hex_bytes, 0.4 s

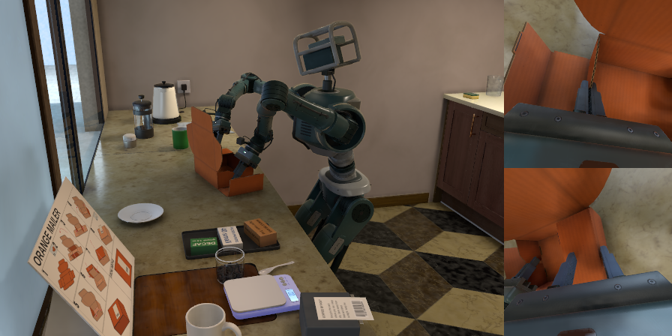R -161 598 1874, -26 86 -43, -45 29 84, 44. L -69 656 1679, -55 78 -30, -48 0 88, 2. Base. Camera 692, 0 34 94, 100 0 0

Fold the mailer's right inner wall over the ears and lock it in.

8197FB7206C088A77DA588587F07DA7EF8587E7FFF800800800
